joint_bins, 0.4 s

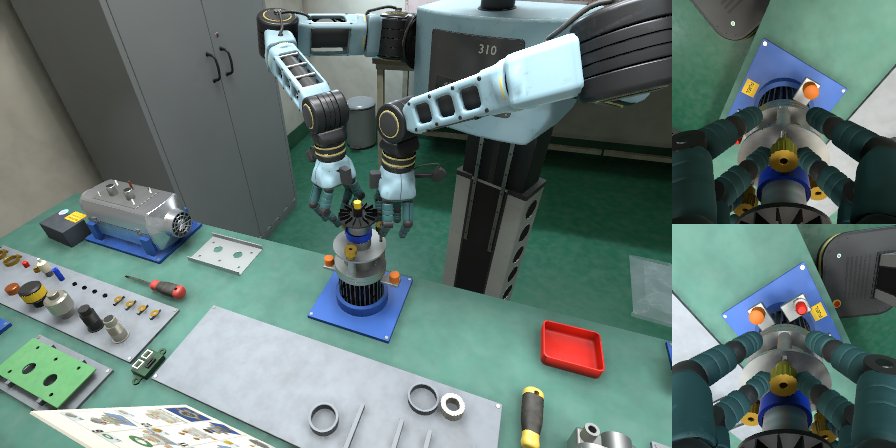R joints 101 37 -109 114 -87 70 81, 412 -87 210, 1 8 -100, -99 11 0, 31, tips 19 -24 131, 19 24 131, -19 16 130, -19 -17 130. L joints 113 19 -119 117 -82 60 146, 366 18 211, 6 -5 -100, 59 80 0, 32, tips 19 24 131, 19 -24 131, -19 -17 131, -19 17 131. Torso joints 786. Base. Camera 825 423 693, -49 -62 -61, -75 66 -8

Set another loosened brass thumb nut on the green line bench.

120 163 114 134 113 119 101 72 128 128 128 128 128 128 128 128 128 128 128 128 131 154 109 169 101 114 95 74 128 128 128 128 128 128 128 128 128 128 128 128 129 128 128 128
